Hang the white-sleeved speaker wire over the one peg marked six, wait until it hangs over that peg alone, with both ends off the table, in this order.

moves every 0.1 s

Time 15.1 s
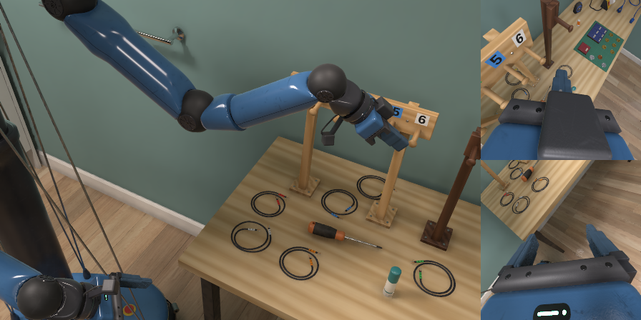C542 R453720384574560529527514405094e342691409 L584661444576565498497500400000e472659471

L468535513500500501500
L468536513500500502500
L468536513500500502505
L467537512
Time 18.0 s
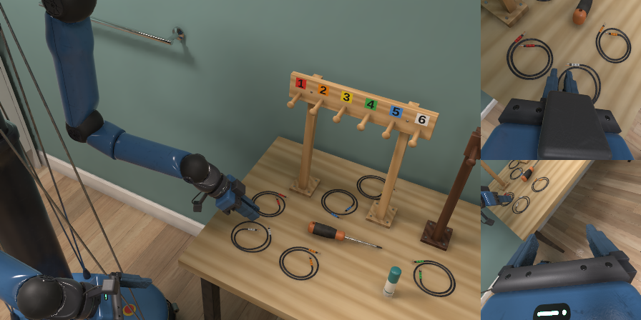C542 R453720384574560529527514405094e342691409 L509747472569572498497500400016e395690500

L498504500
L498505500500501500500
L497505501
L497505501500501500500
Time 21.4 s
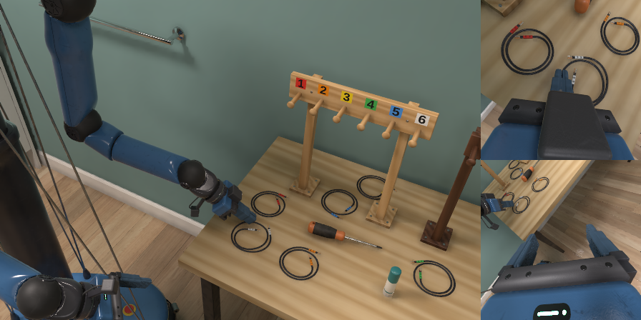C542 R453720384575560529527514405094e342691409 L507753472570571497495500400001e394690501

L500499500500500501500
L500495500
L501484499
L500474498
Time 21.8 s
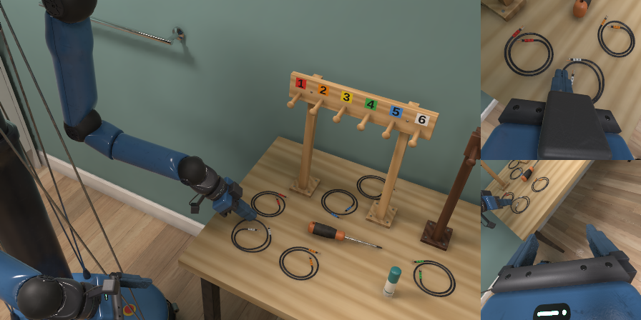C542 R453720384574560529527514405094e342691409 L508750472569572497495500400000e393690501

L500464498
L500457497
L500453496
L500450497500500499500
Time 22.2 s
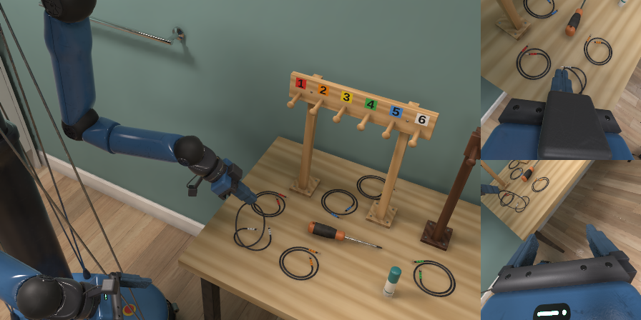C542 R453720384574560529527514405094e342691409 L507729471569572496495500400000e392690502

L501449497
L501449496500500499500
L501449496
L502449496500500499500
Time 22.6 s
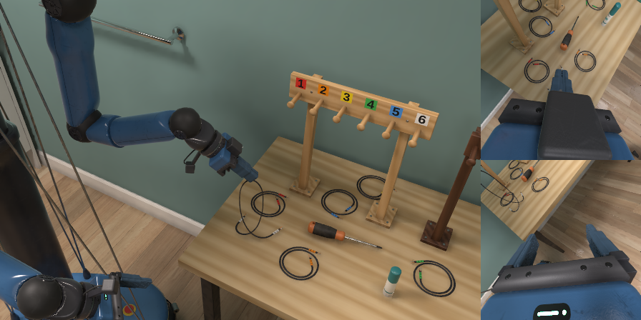C542 R453720384574560529527514405094e342691409 L508706469570571496495500400000e396690501

L505450496
L509451495500499499500
L514452494
L518453493500500499500
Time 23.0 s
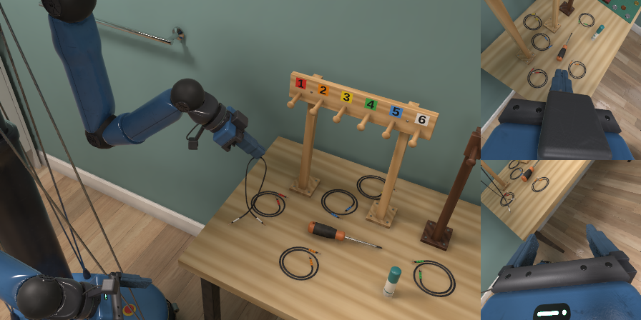C542 R453720384574560529527514405094e342691409 L512684467571570497495500400000e409691495

L520453493
L520455493500500499500
L524460491
L529467490500499499500
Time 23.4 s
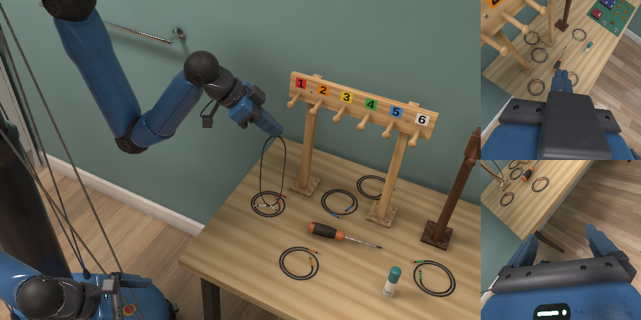C542 R453720384574560529527514405094e342691409 L522665463572569497495500400000e431688486

L536477487500499498500
L541486485
L545491483
L547494483500500499500
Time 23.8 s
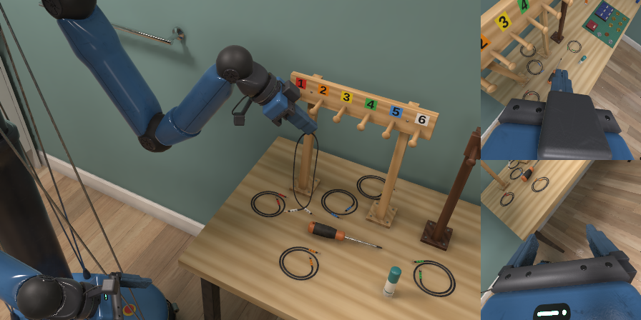C542 R453720384574560529527514405094e342691409 L541659456573568497496500400000e447680479

L548496483500500498500
L548496482
L547495482499500498500
L548495482
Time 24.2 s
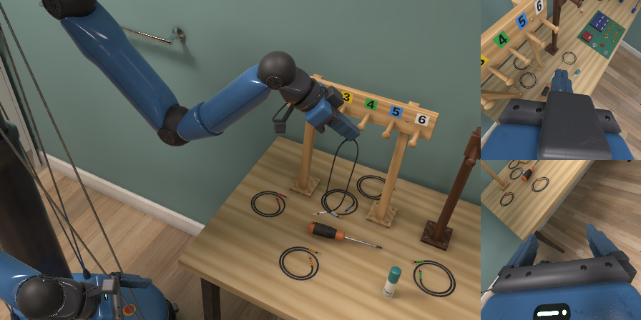C542 R453720384574560529527514405094e342691409 L563657449575567497496500400000e460671474

L548496482
L547496483
L543496484500500498500
L538497486
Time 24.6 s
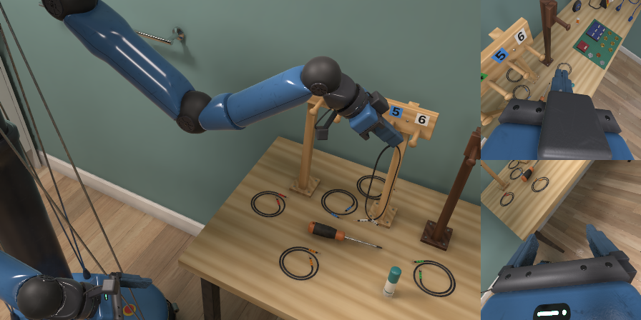C542 R453720384574560529527514405094e342691409 L583656441575566498497500400000e473657469

L527498489
L517498493
L507499496
L501500499
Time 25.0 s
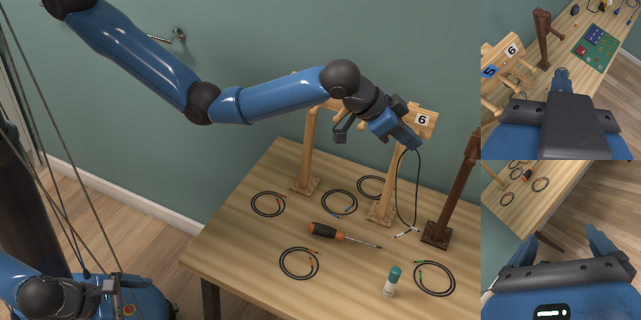C542 R453720384574560529527514405094e342691409 L590655439576565498497500400000e478650467

hold
hold
hold
hold
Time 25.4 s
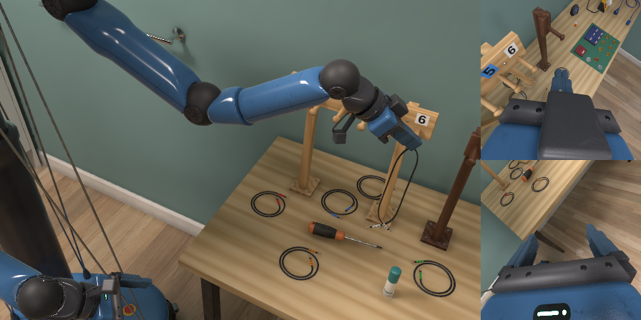C542 R453720384574560529527514405094e342691409 L590655439576565497496500400000e478650468

L500500500
hold
hold
hold
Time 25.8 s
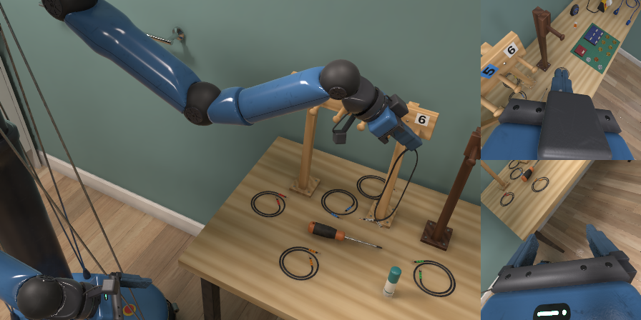C542 R453720384574560529527514405094e342691409 L590655439576565497496500400000e478650468

hold
hold
hold
hold
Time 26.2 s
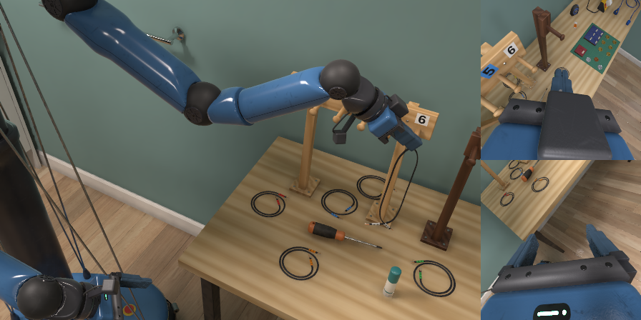C542 R453720384574560529527514405094e342691409 L590655439576565497496500400000e478650468

hold
hold
hold
hold
